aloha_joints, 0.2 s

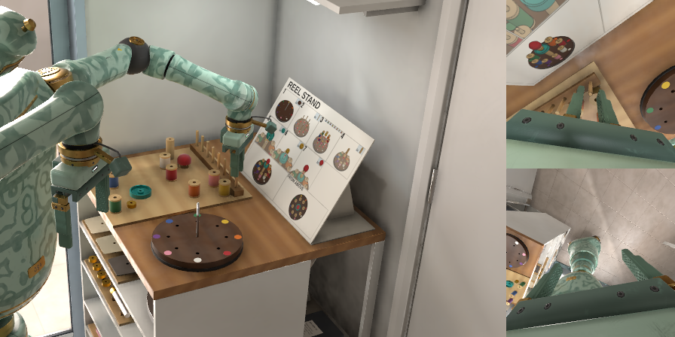R joints 130 42 -93 114 -101 122 -149, 375 -168 366, 0 0 -100, 0 -100 0, 110. L joints 108 88 -119 83 117 -86 20, 369 609 81, 1 0 -100, 0 -100 0, 24. Torso joints 351. Base. Camera 980 -1145 1086, -27 84 -47, 94 33 5
[1.892, 1.541, -2.085, 1.453, 2.047, -1.502, 0.343, 0.22, 2.269, 0.741, -1.616, 1.984, -1.760, 2.123, -2.600, 1.00, 0.351, 0.000, 0.000, 0.000]

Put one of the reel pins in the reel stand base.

[1.867, 1.530, -2.097, 1.445, 2.038, -1.454, 0.325, 0.22, 2.269, 0.742, -1.616, 1.984, -1.760, 2.123, -2.600, 1.00, 0.351, 0.000, 0.000, 0.000]
